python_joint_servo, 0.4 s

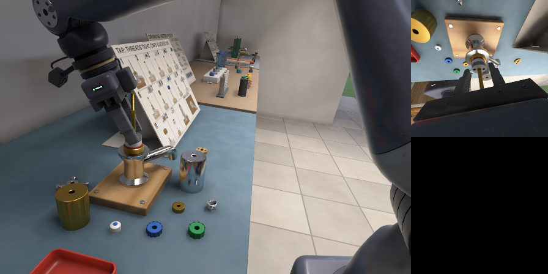R joints 29 45 63 -14 93 -32, 444 -271 990, -42 -4 -91, 9 -100 0, 43. Torso joints 488. Camera 353 172 1194, -10 -90 -42, -99 6 11
arm.servo_j([0.502, 0.777, 1.103, -0.238, 1.632, -0.562])
arm.gripper.move(0.043)
torso.move(0.488)

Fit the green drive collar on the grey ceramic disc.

arm.servo_j([0.502, 0.728, 1.016, -0.242, 1.763, -0.595])
